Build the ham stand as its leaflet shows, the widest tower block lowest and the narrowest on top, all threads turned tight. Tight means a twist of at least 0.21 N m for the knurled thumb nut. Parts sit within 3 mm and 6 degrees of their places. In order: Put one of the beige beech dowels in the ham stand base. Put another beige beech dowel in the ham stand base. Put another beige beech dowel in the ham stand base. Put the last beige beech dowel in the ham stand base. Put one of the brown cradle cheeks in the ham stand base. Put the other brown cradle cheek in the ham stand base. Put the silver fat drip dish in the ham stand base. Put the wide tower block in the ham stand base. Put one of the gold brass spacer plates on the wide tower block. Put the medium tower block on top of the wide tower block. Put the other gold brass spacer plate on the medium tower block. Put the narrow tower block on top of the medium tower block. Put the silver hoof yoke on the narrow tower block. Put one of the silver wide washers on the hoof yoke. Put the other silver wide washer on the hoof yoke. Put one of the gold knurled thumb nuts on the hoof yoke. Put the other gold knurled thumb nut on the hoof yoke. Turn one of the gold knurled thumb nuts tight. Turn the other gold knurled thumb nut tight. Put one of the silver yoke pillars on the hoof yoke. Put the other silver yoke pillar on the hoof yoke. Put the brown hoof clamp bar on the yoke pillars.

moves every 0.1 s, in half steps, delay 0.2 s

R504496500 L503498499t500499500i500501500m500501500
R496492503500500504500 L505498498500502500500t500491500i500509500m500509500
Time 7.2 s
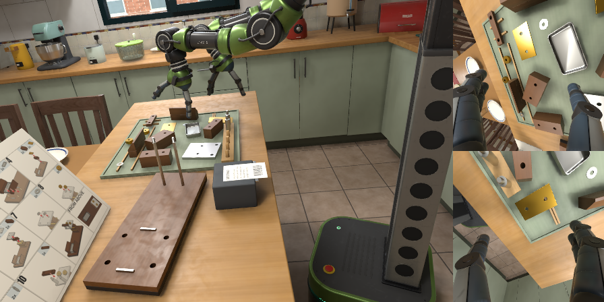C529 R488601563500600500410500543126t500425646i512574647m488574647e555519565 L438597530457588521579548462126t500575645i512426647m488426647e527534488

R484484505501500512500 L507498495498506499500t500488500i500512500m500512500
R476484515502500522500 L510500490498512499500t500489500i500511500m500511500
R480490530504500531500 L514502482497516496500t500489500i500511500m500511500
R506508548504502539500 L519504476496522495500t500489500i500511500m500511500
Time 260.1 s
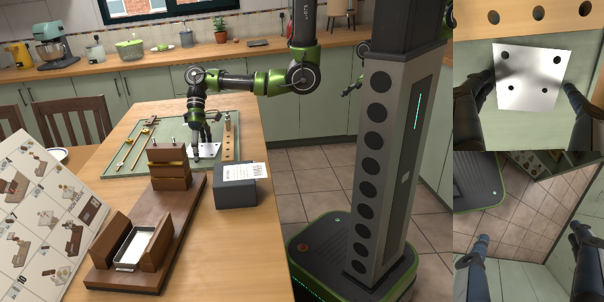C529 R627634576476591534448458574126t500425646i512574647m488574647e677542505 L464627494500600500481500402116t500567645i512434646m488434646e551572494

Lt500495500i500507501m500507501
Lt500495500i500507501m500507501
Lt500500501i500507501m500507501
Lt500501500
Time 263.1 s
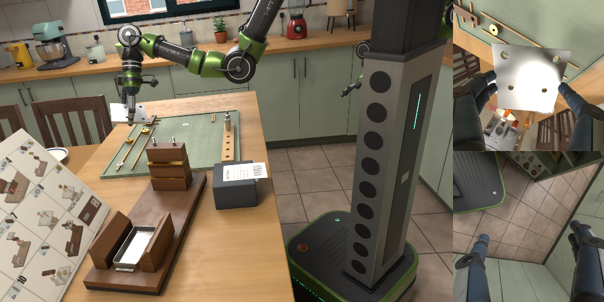C529 R627634576476591534448458574126t500425646i512574647m488574647e677542505 L403588503461590520531533411098t500557645i512442646m488442647e502558499

L409446454534420513500
L424450444533418511500
L434452436531418510500
L447456429529416509500t500471499i500524500m500523500
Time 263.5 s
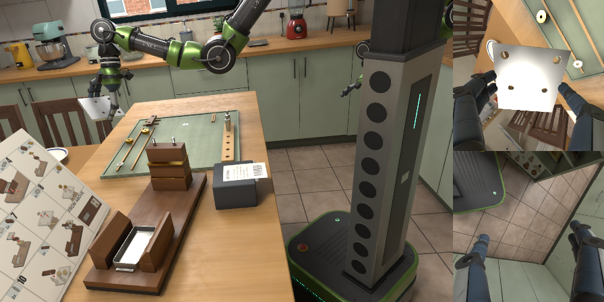C529 R627634576476591534448458574126t500425646i512574647m488574647e677542505 L385580499446582518559552438098t500557645i512443646m488443647e488549496

L457460423528416506500
L471464419527416505500
L480466415525416504500
L492468412525414504500
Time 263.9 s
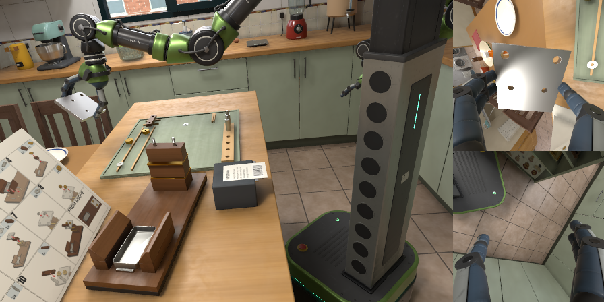C529 R627634576476591534448458574126t500425646i512574647m488574647e677542505 L375574488437578504575562477098t500557645i512443646m488443647e480541492

L501470408524414501500
L513476407524414501500
L521478405522414501500
L532482406522412501500
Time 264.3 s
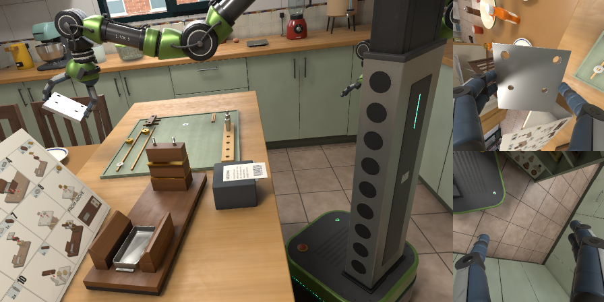C529 R627634576476591534448458574126t500425646i512574647m488574647e677542505 L372569475438577486575563520098t500557645i512443646m488443647e477536487

L541484406522412498500
L551486407522410498500
L559486411523410499500
L568488414522408501500
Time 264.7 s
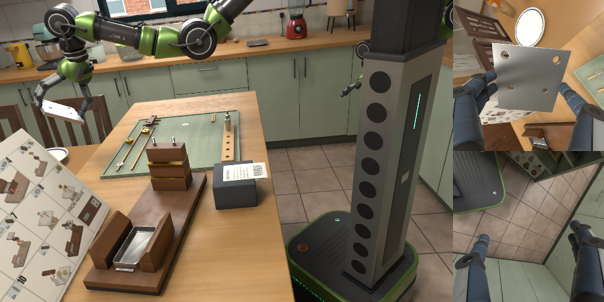C529 R627634576476591534448458574126t500425646i512574647m488574647e677542505 L375567460449580469556558558098t500557645i512443646m488443647e476535481

L576490420522408501500
L585492425523408499500
L593492432525408500500
L600494440525408500500
